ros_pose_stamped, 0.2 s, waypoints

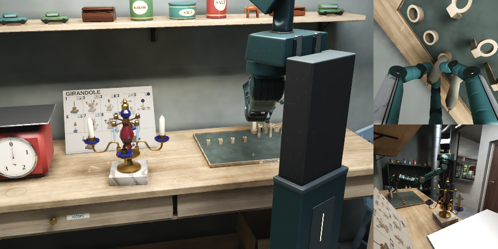R 516 -520 88, 16 -34 -93, 13 94 -33, 16, tips 0 -16 151, 14 8 152, -14 8 152. Base. Camera -774 999 761, 74 -58 -34, -62 -78 -1
pose: {position: {x: 0.5159, y: -0.5204, z: 0.0879}, orientation: {x: 0.050, y: 0.980, z: -0.170, w: 0.089}}
gripper: {position: 0.0164}
thumb: {thumb_x: 0.0000, thumb_y: -0.0163, thumb_z: 0.1514}
index: {index_x: 0.0145, index_y: 0.0084, index_z: 0.1518}
middle: {middle_x: -0.0143, middle_y: 0.0082, middle_z: 0.1515}
base: {forward: 0.0000, left: 0.0000, turn_left: 0.000}

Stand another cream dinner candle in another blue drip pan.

pose: {position: {x: 0.5170, y: -0.5208, z: 0.1038}, orientation: {x: 0.050, y: 0.980, z: -0.171, w: 0.089}}
gripper: {position: 0.0016}
thumb: {thumb_x: 0.0000, thumb_y: -0.0054, thumb_z: 0.1464}
index: {index_x: -0.0014, index_y: -0.0010, index_z: 0.1428}
middle: {middle_x: 0.0006, middle_y: -0.0001, middle_z: 0.1427}
